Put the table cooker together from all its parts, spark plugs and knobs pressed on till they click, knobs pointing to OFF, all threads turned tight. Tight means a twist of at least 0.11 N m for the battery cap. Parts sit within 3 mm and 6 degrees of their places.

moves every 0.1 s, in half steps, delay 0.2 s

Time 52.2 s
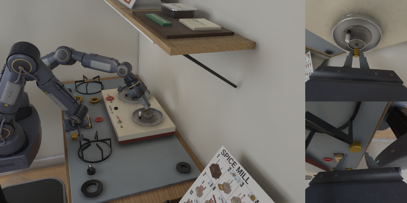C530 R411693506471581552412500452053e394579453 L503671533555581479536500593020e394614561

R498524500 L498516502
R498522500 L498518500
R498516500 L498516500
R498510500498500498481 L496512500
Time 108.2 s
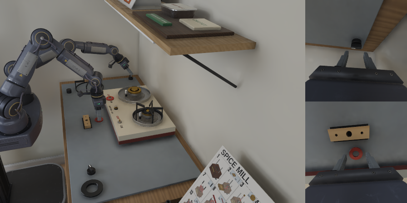C530 R433699548500600500467500595060e374588542 L469691692554581522462500593047e371627641

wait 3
R500502498500500498500
R500506498
R500510498
R500514496
R500516498
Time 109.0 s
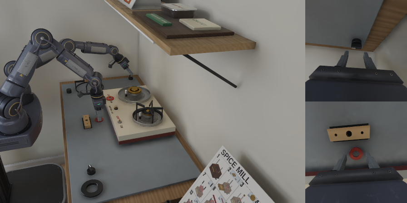C530 R433700548501600500467500595060e374589543 L469691692554581522462500593047e371627641

R498514498
R498510498
R498506498
hold
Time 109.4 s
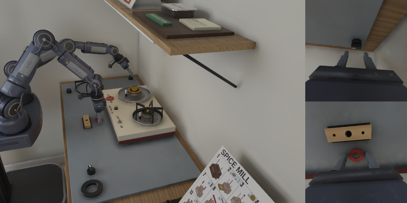C530 R433703548500600500467500595060e376590543 L469691692554581522462500593047e371627641

R500500498
R500500498500500500479
hold
hold
R498498498
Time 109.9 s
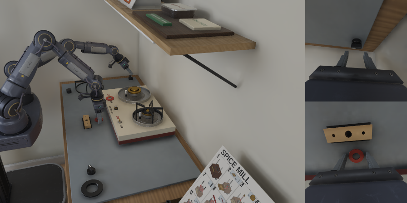C530 R433704548500600500467500595060e376591543 L469691692554581522462500593047e371627641

hold
hold
hold
hold
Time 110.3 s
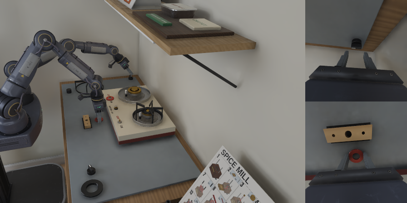C530 R433704548500600500467500595044e376591544 L469691692554581522462500593047e371627641

R498496498500500500494
R498490498
R500482498
R500466498
R500448498e478482494
R504430494e474478488
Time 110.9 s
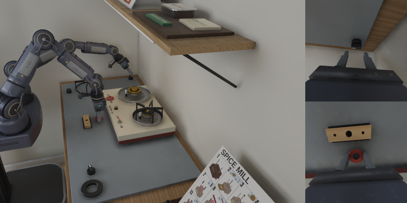C530 R433701548500600500467500595044e375590543 L469691692554581522462500593047e371627641

R512422486e480476480
R528424472e496480472
R543436461e514490472 L498496498
R561450447e534502473
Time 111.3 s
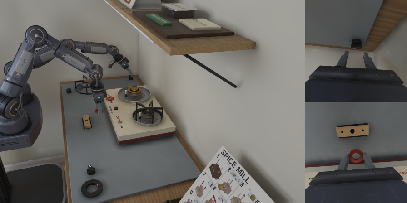C530 R435686547501600500467500595044e370585540 L469691692554581522462500593047e371627641

R573464437
R577480431
R575490433
R567498441
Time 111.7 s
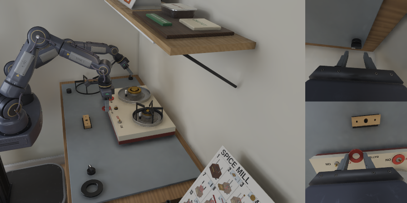C530 R449677535500600500467500595044e376584533 L469691692554581522462500593047e371627641

R557504449
R547510459
R532514471
R518514484
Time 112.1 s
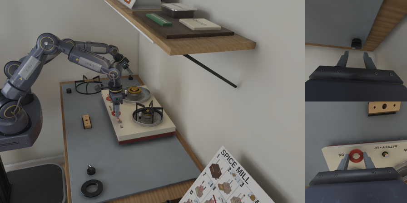C530 R463677523500600500467500595044e388589528 L469691692554581522462500593047e371627641

R506512492
hold
R498502498
hold
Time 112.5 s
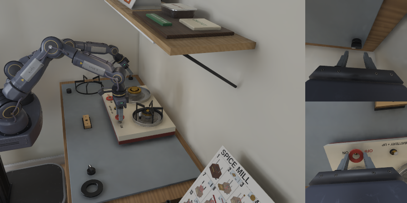C530 R466680520500600500467500595044e393592526 L469691692554581522462500593047e371627641

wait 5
R498502500 L498502498500500498500
R498506500500500502500e506510508 L498508498
R498510500e508512508 L498516498
R498514498e508510506 L500522498500502500500
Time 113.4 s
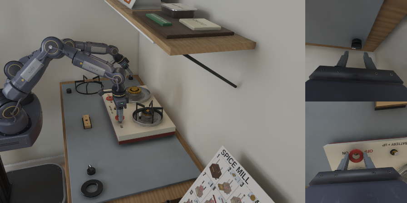C530 R466681521500600500467500595044e393592526 L469692692554581522462500593047e371627641

R498516498e508510502 L498524498
R498518498e508510502 L498522498
R498516498e508510502 L498516498
R498514500e506508504 L498508498500500500479
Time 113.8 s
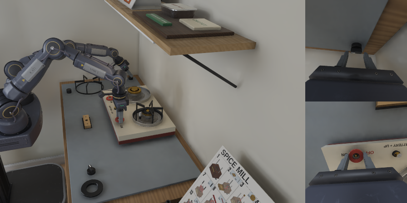C530 R466684520499600500467500595044e394594527 L470697692555581522463500593047e371629641

R498510500e506506502
Re506506502
R498502498
hold
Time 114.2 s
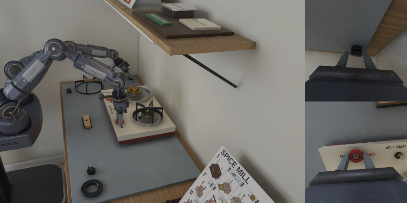C530 R466687521499600500467500595044e395595527 L470699692555581522463500593047e371630642

hold
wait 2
R498498498502500500516 L498490498
L496482496502498498500
L492470488502492498500
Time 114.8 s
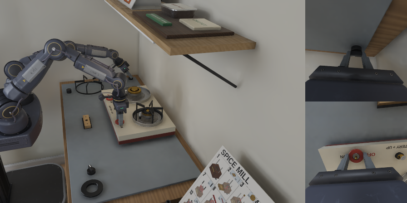C530 R466687521499600500467500595044e395595527 L470699692555581522463500593035e371630642

L484464476500484500500
L473468454500470502500
L461476437500456502500
R498490498 L451482421500446500500
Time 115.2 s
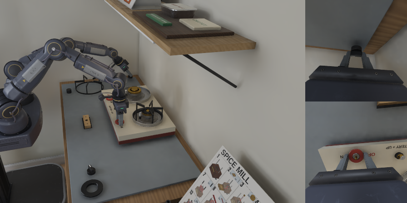C530 R466687520499600500467499595055e395595527 L468694689554581525458500591035e370623639

R498480498 L443486415500438500500
R498464496500502500500 L439488413500434502500
R496452490500504500462 L439490409500434502500
R490454472500514500500 L439492409500434502500
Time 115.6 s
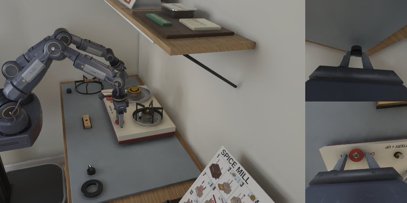C530 R466685520499600501468499595060e395594527 L459690675541581542428500569035e373606617

R483466450500526500500 L437494407500434500500
R473480424500538500500e488482482 L438498403500434500500
R470494407500546500500 L438500403500434502500
R468504401498550500500 L440502405500436502500
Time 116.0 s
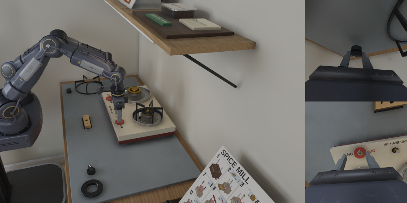C530 R464677515499600501477499597060e392590524 L446688656517581556404501528035e376603589

R466512393498554500500 L442506405500436502500
R464516395500554500500 L447508415500444502500
R466520397500552500500e514504476 L455510427498454502500
R466522395498552500500 L463514439498462502500
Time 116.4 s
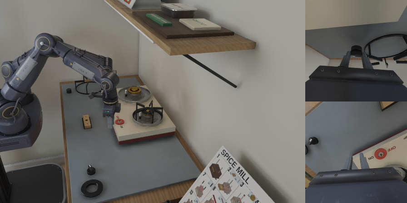C530 R458677494499600500513500599022e390587518 L434688636490581558402501482035e375607572

R468524399498552500500 L473516456500472502500
R468524401498552500500 L482516474500482500500
R468526401498550500500 L490512488498490500500
R469526413500544498500 L494506496
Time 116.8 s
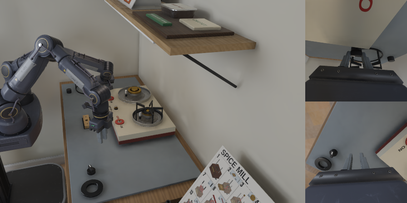C530 R451682472500600501549500587022e394588512 L426691623474581553411500455035e375610566

R475526428500536498500
R479526444498530500500e526524480
R485524458498522500500e526526486
R490520476500512500500
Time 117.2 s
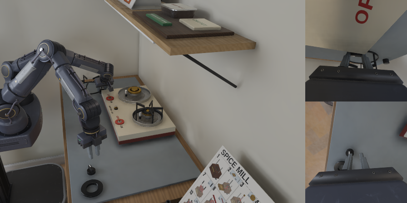C530 R445688454500600501575499566022e398591504 L425693621471581551413500451035e376611565

R494514490500506500500
R496506498
hold
hold
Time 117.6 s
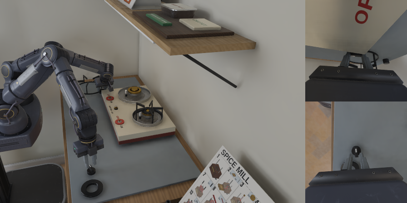C530 R443693447500600500582500558022e402595501 L425693621471581551413500451035e376611566

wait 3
L498500502
R498496504 L498500504
L498500506
hold
R498498502
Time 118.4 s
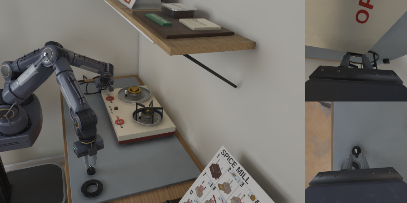C530 R443693448500600500582500557022e402595501 L425693622471581551413500451035e376612566

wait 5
L498502500502500500500
L498504498504500500500
L500508498
L500512500502500500500
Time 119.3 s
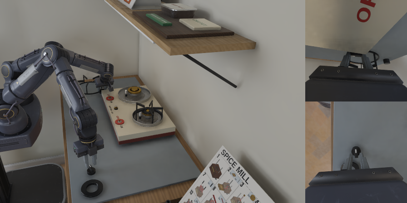C530 R443693448500600500582500557022e402595502 L425693622471581551413500451035e376612566

L498514500
L498514500
L498514500
L498512502
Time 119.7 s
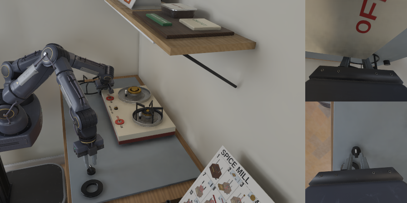C530 R443693448500600500582500557022e402595502 L426696622471580553413500451035e377614565

L498508502
hold
hold
hold
